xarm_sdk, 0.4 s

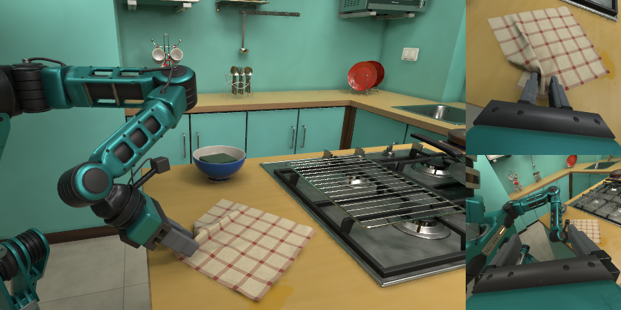R 380 -75 1280, -29 90 -32, 96 28 -8, 94. L 444 220 920, 42 58 -70, 81 -58 1, 26. Camera 742 -168 1272, -44 83 -35, 88 47 2
right.set_servo_cartesian([379.7, -75.3, 1279.7, -166.4, -71.1, 93.4])
right.set_gripper_position(850)
left.set_servo_cartesian([444.4, 220.1, 920.5, 179.3, -45.8, 54.7])
left.set_gripper_position(235)

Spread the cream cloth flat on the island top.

left.set_servo_cartesian([442.9, 222.8, 930.9, 179.4, -45.8, 54.6])
left.set_gripper_position(207)
